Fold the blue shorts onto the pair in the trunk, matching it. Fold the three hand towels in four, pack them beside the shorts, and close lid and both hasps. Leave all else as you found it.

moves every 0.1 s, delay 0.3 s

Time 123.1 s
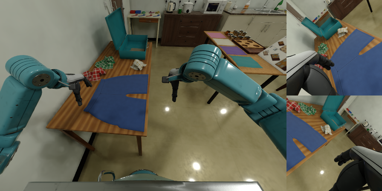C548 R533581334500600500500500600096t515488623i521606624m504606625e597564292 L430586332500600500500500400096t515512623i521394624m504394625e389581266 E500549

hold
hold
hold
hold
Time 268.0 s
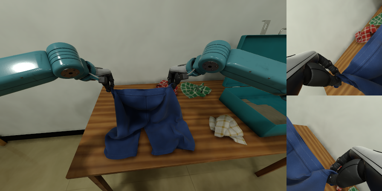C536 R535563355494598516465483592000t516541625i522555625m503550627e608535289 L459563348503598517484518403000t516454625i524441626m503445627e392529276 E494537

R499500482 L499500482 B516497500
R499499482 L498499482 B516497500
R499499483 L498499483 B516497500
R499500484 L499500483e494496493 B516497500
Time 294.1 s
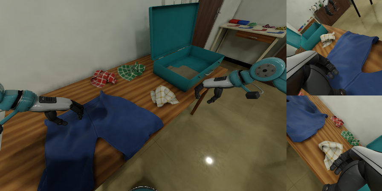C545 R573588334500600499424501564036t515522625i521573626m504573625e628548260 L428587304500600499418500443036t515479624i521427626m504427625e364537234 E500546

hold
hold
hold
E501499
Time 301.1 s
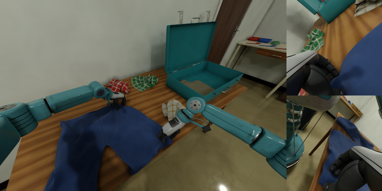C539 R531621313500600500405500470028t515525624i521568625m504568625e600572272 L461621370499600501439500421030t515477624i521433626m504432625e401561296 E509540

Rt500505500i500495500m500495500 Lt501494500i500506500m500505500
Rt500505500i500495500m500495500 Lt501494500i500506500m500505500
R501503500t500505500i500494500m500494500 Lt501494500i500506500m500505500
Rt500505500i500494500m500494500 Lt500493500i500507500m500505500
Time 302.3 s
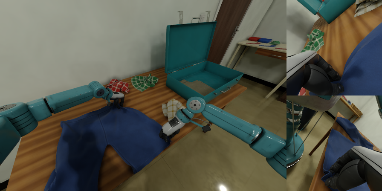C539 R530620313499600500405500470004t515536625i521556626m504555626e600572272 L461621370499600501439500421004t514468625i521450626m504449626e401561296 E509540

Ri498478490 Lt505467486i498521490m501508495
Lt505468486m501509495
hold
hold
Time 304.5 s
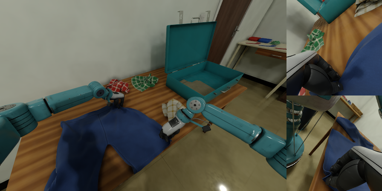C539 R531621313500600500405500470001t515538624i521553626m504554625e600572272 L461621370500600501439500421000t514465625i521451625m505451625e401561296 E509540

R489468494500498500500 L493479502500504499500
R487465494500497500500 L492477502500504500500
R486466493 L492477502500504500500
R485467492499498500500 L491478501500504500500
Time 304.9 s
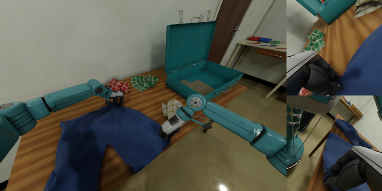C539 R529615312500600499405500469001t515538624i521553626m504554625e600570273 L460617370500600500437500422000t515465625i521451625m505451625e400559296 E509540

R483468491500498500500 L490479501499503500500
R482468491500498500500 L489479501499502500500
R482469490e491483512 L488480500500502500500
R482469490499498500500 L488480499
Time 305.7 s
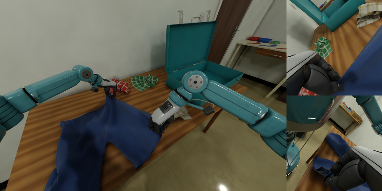C539 R515587305500600499407500463001t516538624i521553626m504554625e594558281 L452599370500600500431500428000t515465625i521451625m505451625e395552294 E509540

R478473487500499500500 L484484497
R477474487500498500500 L483484496500501500500
R477474486 L483484496500502500500e491490493
R479477486499499500500 L483486496
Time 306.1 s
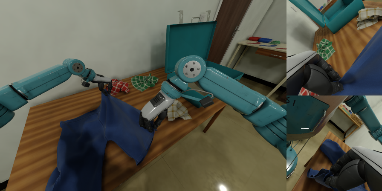C539 R507575300500600500408500461001t516538624i521553626m504554625e588552286 L446592369500600500429500430000t515465625i521451625m505451625e392550292 E509540

R481481488499499500500 L485489497500501501500
R485486491 L487492498500501501500
R489489493500499501500 L490494499
R495494495 L494497500
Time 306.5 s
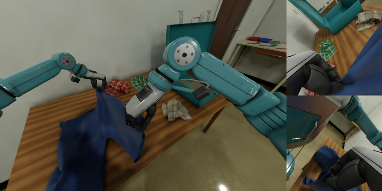C539 R497564295501600500409501460001t516538624i521554626m504554625e580546290 L439585367501600500427500432000t515465625i521451625m505451625e388546289 E509540

hold
hold
hold
hold
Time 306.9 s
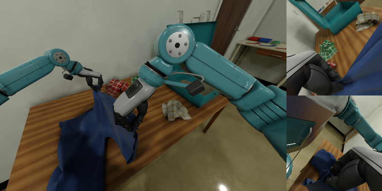C539 R492560292500600500409500459001t515538624i521554626m504554625e575543291 L436582366500600499426500432000t515465625i521451625m505451625e386545288 E509540

hold
hold
R495501495 L499502501
R488503490 L499504499
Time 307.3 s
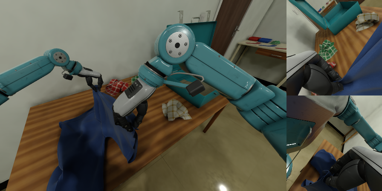C539 R492560292500600500409500459001t515538624i521554626m504554625e575543291 L436582366500600499426500432000t515465625i521451625m505451625e386545288 E509540

R481505484e489497502 L499506498
R479508482 L501507497
R486515486 L503512498
R496522493 L505517500
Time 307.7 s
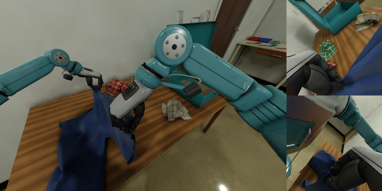C539 R490560290500600500409500459001t516538624i521554626m504554625e573543291 L436583366500600499426500432000t515465625i521451625m505451625e386545288 E509540

R508525503 L507517503501499500500
R517525509500501500500 L510516505
R522524512 L511515506
R523523513 L511514507500499501500
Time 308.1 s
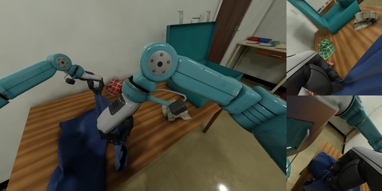C539 R484566285500600500409500459001t516538624i521554626m504553625e570545292 L437587365500600499426500432000t515465625i521451625m505451625e386547287 E509540

R523521514 L512513507
R523520514500501500500 L512513507
R523521514 L511513507
R523521514 L511512507500499500500
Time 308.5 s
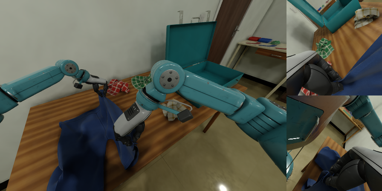C539 R492576289500600500409500460001t516538624i521554626m504553625e578552289 L441593367500600500427500431000t515465625i521451625m505451625e388549289 E509540

R523520514 L511512507
R523520513500501500500 L512512507
R522521513 L511513506501499500500
R522522513 L511513506
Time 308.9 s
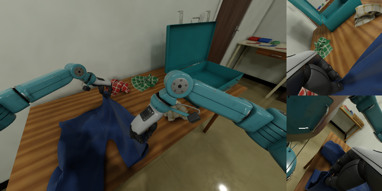C539 R501585295500600500408500460001t516538624i521554626m504553625e586557285 L446598370499600500428499431000t515465625i521451625m505451625e392552292 E509540

R522521513500501499500 L510512506500499500500
R522520514 L511511506500499500500
R523520514e512504492 L511511506
R523520514500501500500e511504492 L511511506500499500500
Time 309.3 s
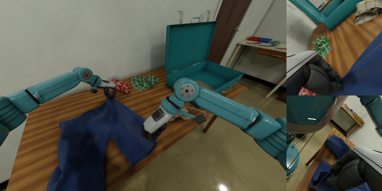C539 R511594301500600500408499461001t516538624i521554626m504553625e592562281 L451604373500600500429500430000t515465625i521451625m505451625e397554295 E509540

R523521514e510505492 L511511506500498500500
R522522513500501500500 L510511506
R521523512 L510513505501499500500
R520523511500501499500 L509514506501498500500e510503505
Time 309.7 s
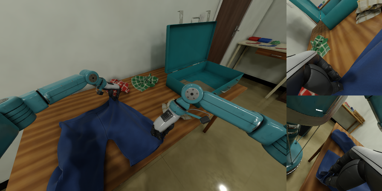C539 R520602307500600500407500462001t516538624i521554626m504553625e597564277 L455608375500600500430500429000t515465625i521451625m505451625e401556298 E509540

R517523509 L508515505
R513522507500501499500 L506514505500499500500
R509518504 L504514503
R506514503 L502512502
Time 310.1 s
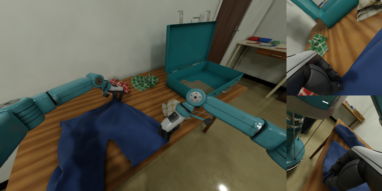C539 R529612312500600499407500464001t516538624i521554626m504554625e600567275 L460614377500600500432500427000t515465625i521451625m505451625e406558300 E509540

R503508501 L500507501
hold
L498501501
hold
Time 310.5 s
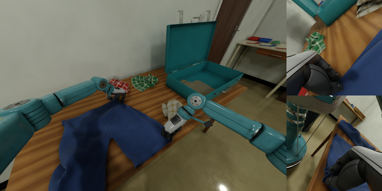C539 R533619315500600499407500465001t516538624i521554626m504554625e599570273 L462620378500600500432500427000t515465625i521451625m505451625e409561301 E509540

Rt503530486i498479490
R502501500t502520491i499488494m500497497 L499501501t503479492i499510495m499500498
R503502501t500499498i500508500m500510500 L501501502t501500498i500489501m499485500
R503502501t500484500i500517500m500518500 L501501503t500516500i500476500m499480501
R503501501t499480501i500517500m500518501 L502500503t500520500i499477500m500477500
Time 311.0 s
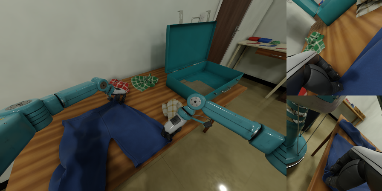C539 R533620315500600500407500464001t516538624i521554626m504554625e599570273 L462620378500600500432500426000t515465625i521451625m505451625e410561301 E509540

R502500501t499480501i500517498m500515500 L503499502t499521501i499482499m500485501
R502499502t500492500i500512498m500506500 L503500502t500514499
R502500502i500505499m500501500 L503500502t500504500
Rt500501500i500499501 L503500502t500498500
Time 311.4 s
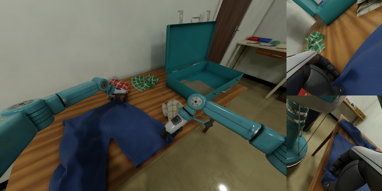C539 R534620315501600499407500464031t515524624i521569626m504571625e599570273 L463620379500600500432500426034t515478624i521429626m504429625e411561301 E509540

R501501501i500496501 L502500502
R502501501 L503500502
R503502502 L503501502t500498500
R503502502 L503502502
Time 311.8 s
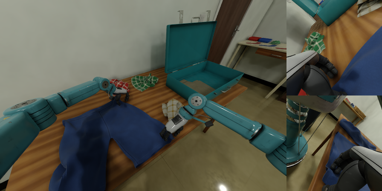C539 R535620316501600499406500465040t515520624i521576625m504574625e600570273 L464620380500600500432500426045t515484624i521424625m504425625e412561302 E509540

R502502501m500499500 L502502502
R502502501500500500500i500499500 L503502502
R503502502 L503503502
R503502502i500498500 L503503502t500498500
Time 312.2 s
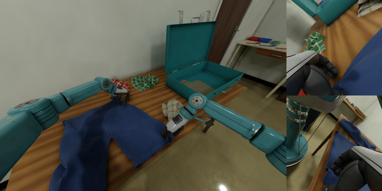C539 R536620317500600499407500464039t515520624i521574625m504574625e600570273 L465621381500600500432500427043t515483624i521424625m504425625e414561303 E509540

hold
Lt501496500
hold
Lt501495500
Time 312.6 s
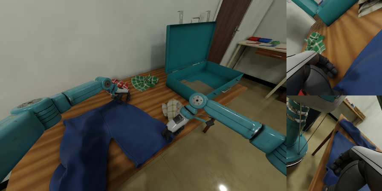C539 R536621317500600499407500464039t515520624i521574625m504573625e600570273 L466621382499600500432500426045t514484624i521424625m504425625e416561303 E509540

R501500501i500499500 L500501500i501502500m500503500
R501491501t500504500i500497500m500499500 L501492500i500501500m500502499
R500480501t500502500i500499500 L501480501t501487498i500508499m500505499
R499466501t500505500i500497500m500499500 L501465500t500499500i500500501m500501500
R498457500501501500500t500499500i500501500 L500455498500499499500t501491499i500505500m500503500
R497454497501503500500t500499500 L495454494t500504501i500499501m500499501
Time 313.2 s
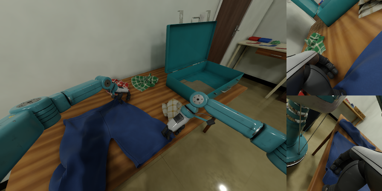C539 R537618317500600499407500464036t515521624i521572625m504573625e600569273 L467619382499600500432500427039t515480624i521425625m504427625e415561303 E509540

R495457492500504500500e508481501 L490457488m500499500
R492464487499505500500e508483500 L481464481
R490471482499505500500 L474470475
R489477479500504500500 L470478471e462488478
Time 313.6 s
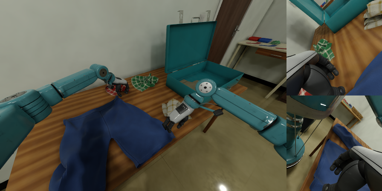C539 R536601317500600501406500467035t515522624i521572625m504572625e602563274 L465601380500600500433500426031t516475624i521429625m504429625e411554303 E509540

R488481478500503500500 L468482469
R488486477500503500500 L467486468
R489490477499503501500 L466491468
R490494479499503501500 L469494470
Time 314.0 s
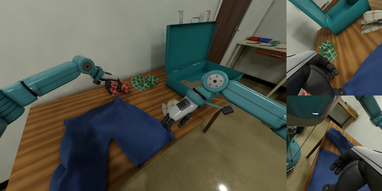C539 R532589309501600501404501473036t515521624i521573625m504572625e605558274 L455589370500600501433501426035t515478624i521428626m504427625e397549296 E509540

R491496481 L473497474
R492498485500501500500 L479499480
R494500489500501500500 L484500486
L491500492
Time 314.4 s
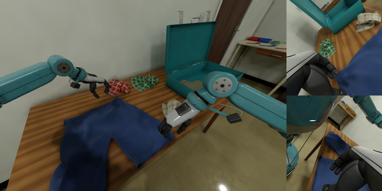C539 R527585300500600500403500477036t515521624i521573625m504572625e607557273 L441585357500600501433501426035t515478624i521428626m504427625e383546284 E509540

R500500498
hold
R500500500
R499502501 L501502501
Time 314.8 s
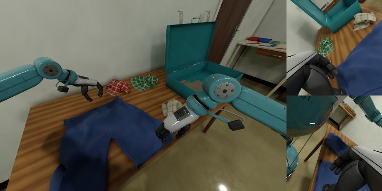C539 R525585296500600500402500478036t515521624i521573625m504572625e608557272 L436585352500600500433501426035t515478624i521428626m504427625e377545277 E509540

R498509506500499500500 L504509506
R498518512500497500500 L509518513
R496529519500495500500 L515527522
R495536524500494500500 L518533527500501500500
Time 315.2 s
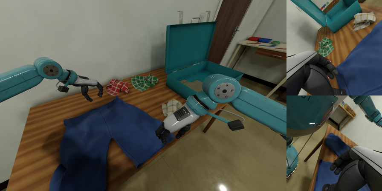C539 R525585296500600500402500478036t515521624i521573625m504572625e608557272 L436586352500600500433500426035t515478624i521428626m504427625e377545277 E509540

R495539526500494500500 L519537529e525513526
R495537526500494500500 L519536528
R496530520501495500500 L515527522
R497520513501497500500 L510519514
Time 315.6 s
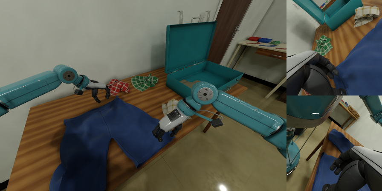C539 R523598305500600499404500471036t515521624i521573625m504572625e603562274 L442597361500600499432500427035t515478624i521428626m504427625e383550284 E509540

R499509506 L505509507
hold
R500500500
L500500500
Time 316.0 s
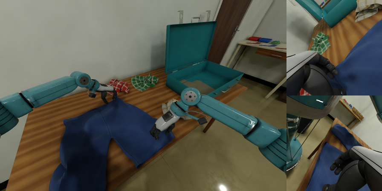C539 R522609312500600499406500465036t515521624i521573625m504572625e596567277 L448608369500600499432500427035t515478624i521428626m504427625e392554292 E509540

R500501500
R501504500 L500504500
R501508500500499500500e501500500 L500508500
R500512500 L500514500
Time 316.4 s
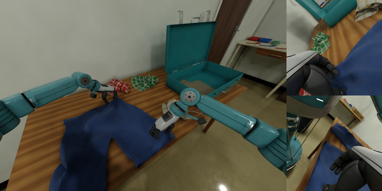C539 R522609312500600500406500465036t515521624i521573625m504572625e595567277 L448608370500600500432500427035t515478624i521428626m504427625e393555292 E509540

R500514500 L500517501
R500516499 L499519500
R500516500 L500517500
R500513500 L500514500
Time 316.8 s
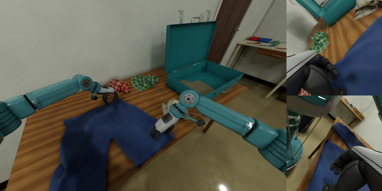C539 R522613312500600500406500465036t515521624i521573625m504572625e595568277 L448612369500600500432500427035t515478624i521428626m504427625e393556292 E509540

R500508500 L500509501
R500504500 L500505500
hold
hold
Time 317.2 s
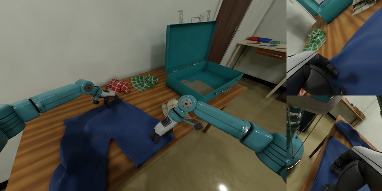C539 R522619312500600500406500465036t515521624i521573625m504572625e595570276 L448619370500600500432500427035t515478624i521428626m504427625e395559292 E509540

hold
R500501500
R500502500 L500502500
R500503500 L500503500
R500503500 L500503500
R500504500 L500503500
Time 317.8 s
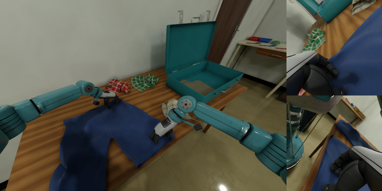C539 R522619312500600500406500465036t515521624i521573625m504572625e595571276 L448619370500600500432500427035t515478624i521428626m504427625e395560292 E509540

R500504500 L500503500
R500504500 L500504500
hold
hold
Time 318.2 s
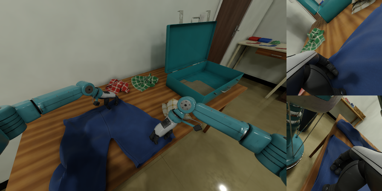C539 R522620312500600500406500465036t515521624i521572625m504572625e594572276 L448620370500600500432500427035t515478624i521428626m504427625e395560292 E509540

Lt500501500
Rm500501501 Li501499500m500500501
hold
Rt501501500
Rt500505500i500496500m500495500 Lt500495500i500505500m500505500
R501503500
Ri500496500m500495500 Li500505500m500505500
Rt500505500i500496500m500495500 L499504500t500495500i500506500m500505500
Rt500505500i500496500m500495500 Lt500495500i500506500m500505500
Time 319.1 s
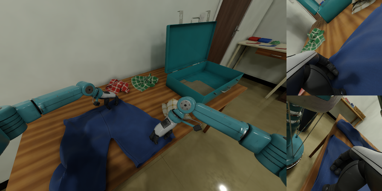C539 R521620312500600500406500465033t515522624i521571625m504570625e594572276 L448621370500600500432501426033t515478624i521430626m504430625e395560292 E509540

Ri500496500m500495500 Lt500495500i500506500m500505500
Rt500505500i500495500m500495500 Lt500494500i500506500m500505500
Rt500505500i500495500m500495500 Lt500494500i500506500m500505500
Rt500505500i500495500m500494500 Lt500493500i500507500m500505500
